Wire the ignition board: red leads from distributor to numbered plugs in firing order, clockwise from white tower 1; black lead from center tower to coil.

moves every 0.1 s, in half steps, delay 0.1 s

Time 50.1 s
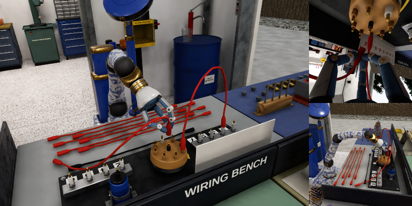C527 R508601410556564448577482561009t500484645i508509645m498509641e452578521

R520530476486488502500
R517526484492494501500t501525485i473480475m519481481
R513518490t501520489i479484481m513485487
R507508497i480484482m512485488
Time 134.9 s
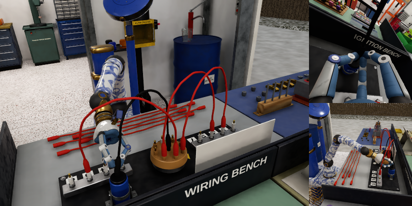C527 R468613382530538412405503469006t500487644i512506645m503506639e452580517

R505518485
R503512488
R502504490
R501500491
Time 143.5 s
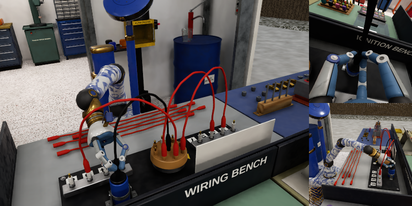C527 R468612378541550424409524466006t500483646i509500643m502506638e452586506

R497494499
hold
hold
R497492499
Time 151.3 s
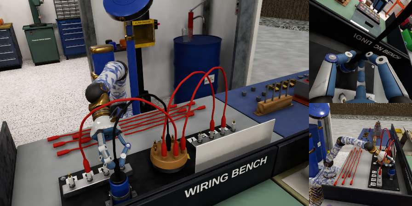C527 R467609379528552420406497465009t500479646i507505645m495506644e455584510

R502492504t500499499i501500499m499500499
R498488512t500498499i502501499m499500499
R494480522t500491500i513507500m487505500
R490476533i517509500m483507501
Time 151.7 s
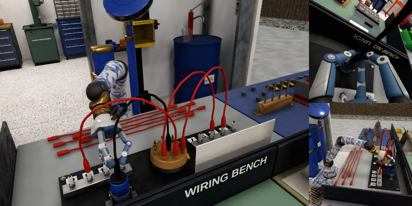C527 R467608380528552419406497466014t500477646i509506645m492508644e455584511

R483476546t500496501i514507501m486506502
R477480558t500501501i506503501m493502502
R472484573t500503500i501500501m498500501
R469490585t500503500
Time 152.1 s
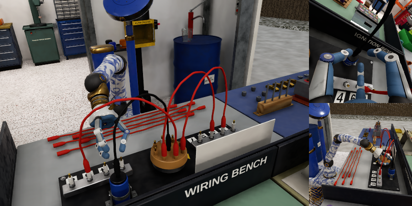C527 R464603389528551419406497466040t500470647i524514646m477514646e453578521

R471492595503494503500i499500500
R479494598505486507500
R494496598504476509500
R508496596505468513500
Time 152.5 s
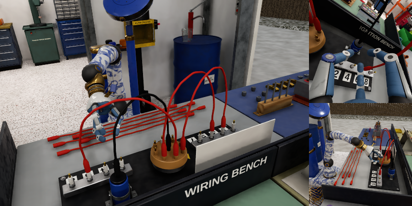C527 R459601408531553421408496462038t500473647i524514646m476513646e444572539

R527496593508464514500
R542496589508464514500
R552498582505464513500
R558502580505464513500e473502533
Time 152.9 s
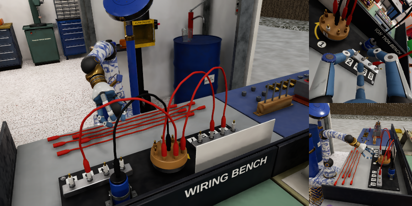C527 R464601428543558431420490441038t500473647i524514646m476513646e437571553

R561508576508464514500
R564512575508464514500
R567516571505464513500
R569518571505464513500
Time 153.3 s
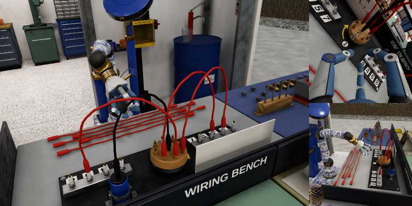C527 R477602445553565446439485422038t500473647i524514646m476513646e432571559

R568518569505464513500
R568520569505464513500
R568520569505464513500
R570518568505464513500
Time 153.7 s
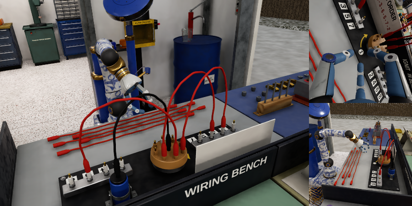C527 R491607461558572462462483409038t500473647i524514646m476513646e430571561

R570518568505464513500
R568518569505464513500
R568520569507464512500
R569520571507464512500
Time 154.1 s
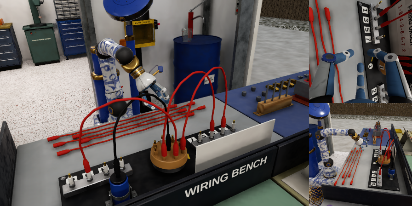C527 R506611476558579480488484402038t500473647i524514646m476513646e432571560

R571522570505464513500
R569524566505466513500
R567530561505466511500
R560536555505468511500
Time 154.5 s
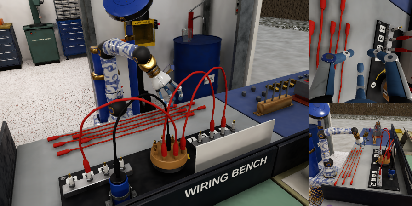C527 R521616491553585498515488402038t500473647i524514646m476513646e437570555

R550542542504470509500
R540548528504474509500
R529550518503482507500
R523544512502488504500
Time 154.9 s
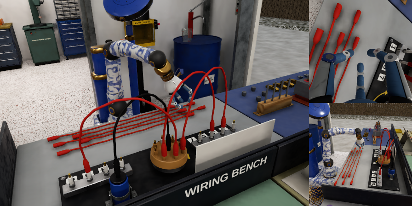C527 R532625500545588511537493407038t500473647i524514646m476513646e445571550

R517534508
R510526504
R505514502
hold
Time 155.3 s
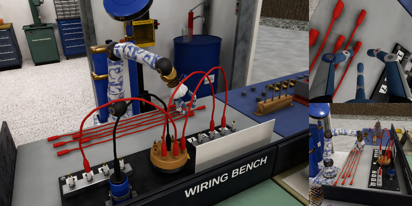C527 R535633502543589514542494409038t500473647i524514646m476513646e448571548

R500500500
hold
R500502500
R505510502503498501500
R511522506503496501500
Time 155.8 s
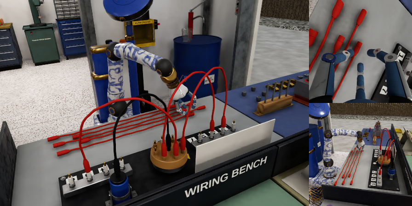C527 R536633503543589514542494409038t500473647i524514646m476513646e448571548

R514532507
R514534507500496500500
R510528504
R506520504
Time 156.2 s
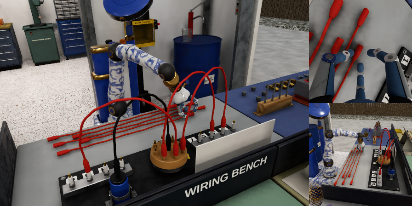C527 R538639504542589516544495410038t500473647i524514646m476513646e451571547

R502510504
R501504502m499500501
hold
Rm497500502
Rt500503500i498499500m499499502
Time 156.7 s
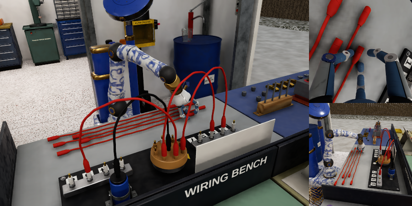C527 R539642504542589516545495411036t500473647i524514646m479513645e452571546

R502506499t500505500i496498500m502498501
R502508499t500505500i496498500m502498501
R501510502t500505500i496498500m502498501
R501510502t500505500i496497500m501498501
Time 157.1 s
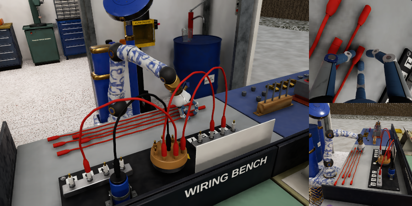C527 R539642504542589516545495411027t500478647i520512646m485511645e452571546

R501512502t500505500i496497500m500498502
R501512502t500501500i496497500m497500502
Rt500499500i496498500m494500502
Rt500507497i492495496m503495498
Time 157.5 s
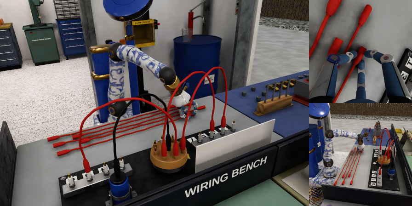C527 R539643504543589516544495411019t500481647i517510647m488510645e452571546

Rt500519491i479488486m517487489
Rt500529483i470482475m528481477
Rt500530481i473481476m529479474
Ri475480477m524479477
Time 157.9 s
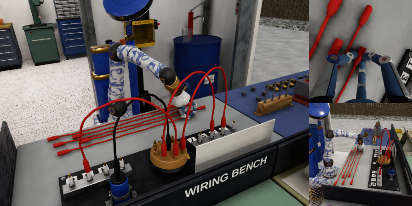C527 R539643505543589517545495411010t500483645i509509644m498509641e452571546

Rm516479482
hold
Ri475479477m515478483
hold
R501506497
R501496497i476478477m514477483
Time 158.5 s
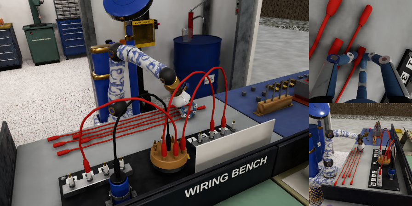C527 R539643505543589516545495411009t500484645i509509644m499509640e452571546

R501482497
R502460499494498502500t500527483i479479480m512477485
R500444500489494505500t500522488i486482487m505480492
R497436493482488510500i487483487m504481492
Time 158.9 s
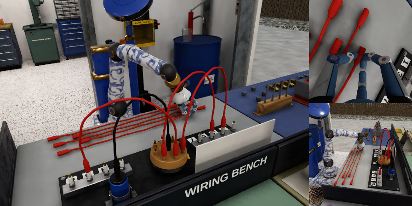C527 R539638504541590515546493411009t500484645i509508644m498509641e451571547

R493432483475484513500i487481487m511486489
R487436471471482514500t500524486i486480485m513485487
R480442458469482515500t500526484i482478482m515483484
R476450449469482515500t500529482i478477478m516481482
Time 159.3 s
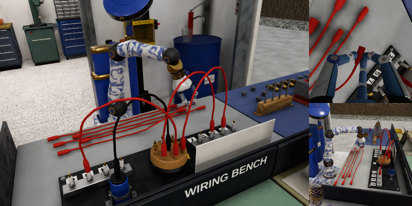C527 R537624499532595502557483419010t500484645i511507645m500509640e452571547

R475456446469482515500t500530481i475478475m515480481
R474460444469482515500t500528482i473479474m513479482
R474462444469482515500i470481473m511483486
R473464442470482517500
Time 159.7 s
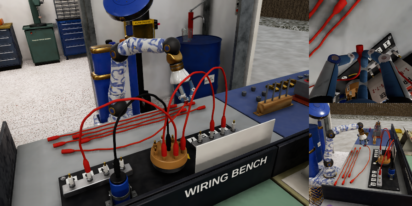C527 R531615487522596485569473433009t500487644i516503646m507505635e454572546

R472464440468482518500t500523485i468480472m505493496
R471464443468482516500i471475471m498500504
R471464443469480513500
R474466439469482515500
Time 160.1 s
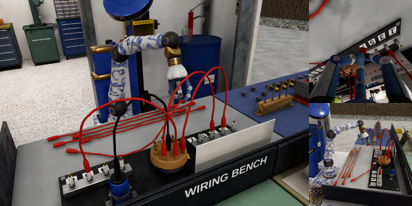C527 R525607474515593466581469450010t500492642i509513645m514492627e455572545

R476470438469482515500t500518488i478471475m497501502
R479474435468482516500t500519487i479470474m499501500
R482478432468482516500t500521485i479468472m501500498
R487484429469482515500m502499498
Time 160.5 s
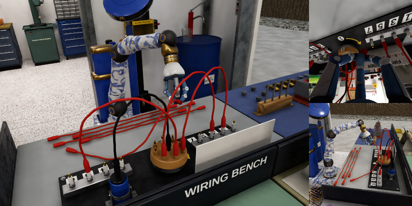C527 R520601460511585448590470469009t500491642i505514644m512493629e455572544

R492488430469482513500m501499499
R495494428469482513500
R497502425469482515500
R499508426469480515500t499522485i481467473
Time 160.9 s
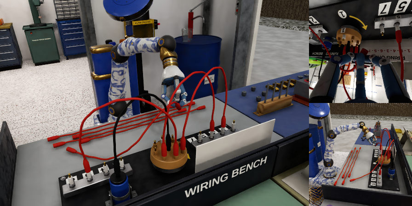C527 R518599445510573433596475487010t500491642i505514644m513492628e455572543

R502514428469480513500t499523484
R504520433469482513500t500520487i477475474
R507528440471484513500
R508532453478486509500
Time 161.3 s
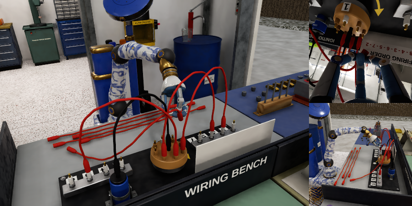C527 R518602429513559420599485505010t500493642i498516641m513492628e456573540

R507532465485490506500t500525486i483470479m506497497
R504526474t500517492i494482494m502502504
R503518481496498502500t500516492i494484494m500503507
R502510488t500518489i492483491m502501505
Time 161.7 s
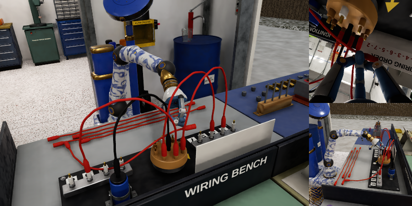C527 R520607422515552416599490512013t500504639i483503631m520487623e458574538

Rt500501502i510494508m486510518
Rt500491507i521500514m476515522
hold
hold
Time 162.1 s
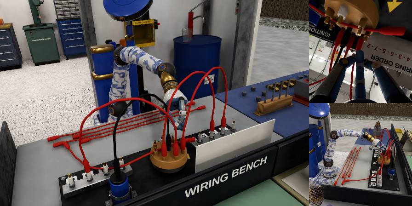C527 R520608421515551416599490512005t500498646i490505640m515490632e459574537

hold
hold
hold
Ri504495501
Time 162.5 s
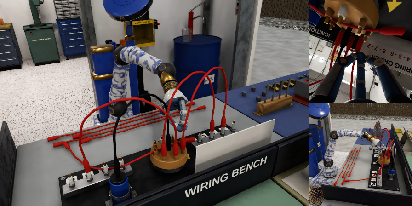C527 R520608421515551416599490512001t500494649i501507646m511495636e459574537

Rm485507510
Rt500504497i499494499m487506509
Rt500505497
Ri498494498m487505509
Rm488505509
hold
Ri498494498
Rm487505509
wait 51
R499494507i498495498
R497486514501500497500t500501498i501497498m484507509
R494482518506500489500t500491499i510502500m475512510
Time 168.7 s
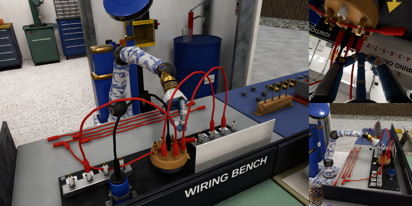C527 R520608421515551416599490512002t500493648i503507647m511495637e459574538

R494486518511500480500t500483499i518507500m467517510
R495492519514500472500t500483499i518506500m468517509
R499498522517500469500i512503499
R498502520518500466500
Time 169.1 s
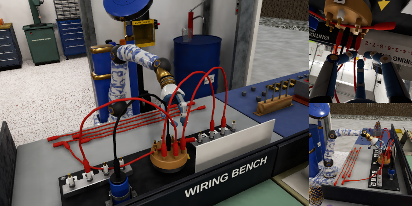C527 R519605426522554419597477511025t500478647i517512647m484509646e455573540

R497508519518500466500
R497510519516500467500
R499514518517500469500
R499514518519500468500
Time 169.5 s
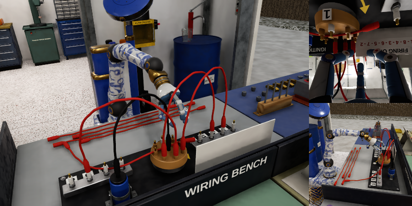C527 R519607430535557426588453506038t500473646i523513646m476514646e450572543

R498514516518500466500
R498516516516500467500
R500518515517500469500
R500518515519502468500
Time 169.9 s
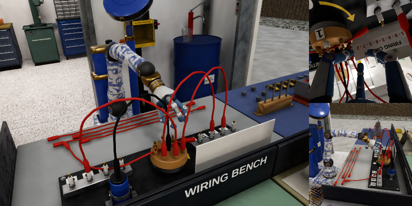C527 R519610434549555433574433499038t500473646i523513646m476514646e447571546

R499518513518500466500
R500518511518500466500
R501520508518500466500
R503524507517500469500
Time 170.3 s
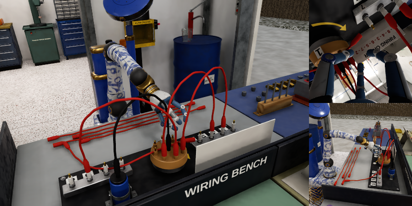C527 R520613437561551439556418488038t500473646i523513646m476514646e445571547

R503524501516500471500
R506524493509500481500
R507526486
R507524486
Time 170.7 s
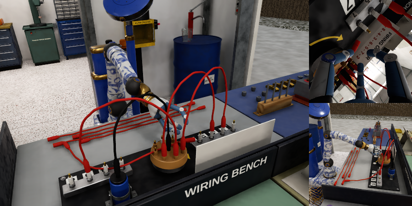C527 R521618437570544444539410479038t500473646i523513646m476514646e446571545

R506520489
R502512495
hold
hold
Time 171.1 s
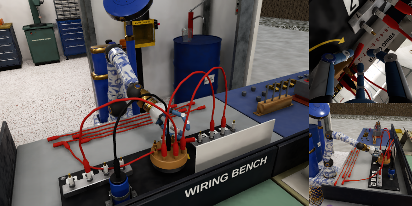C527 R522623435570543444539410479038t500473646i523513646m476514646e448572542

hold
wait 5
R508504492
R516508487
R521512482
